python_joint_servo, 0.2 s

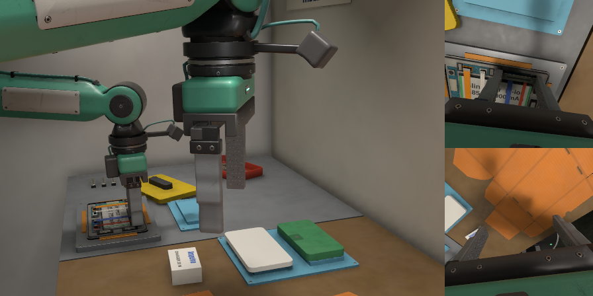R joints 41 10 -63 86 40 -97 60, 529 9 195, 0 0 -100, 0 -100 0, 110. L joints -24 0 15 108 6 -84 14, 282 347 30, 1 1 -100, 48 -88 0, 55. Torso joints 824. Base. Camera 622 -423 353, -21 95 -24, 98 21 -3
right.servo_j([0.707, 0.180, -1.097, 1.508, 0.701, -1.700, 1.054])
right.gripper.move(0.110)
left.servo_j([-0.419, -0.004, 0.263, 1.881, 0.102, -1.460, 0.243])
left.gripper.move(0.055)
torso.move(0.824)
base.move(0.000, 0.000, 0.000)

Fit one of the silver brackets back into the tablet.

right.servo_j([0.710, 0.177, -1.096, 1.503, 0.703, -1.702, 1.052])
left.servo_j([-0.413, -0.005, 0.259, 1.848, 0.099, -1.435, 0.243])
left.gripper.move(0.041)
torso.move(0.823)
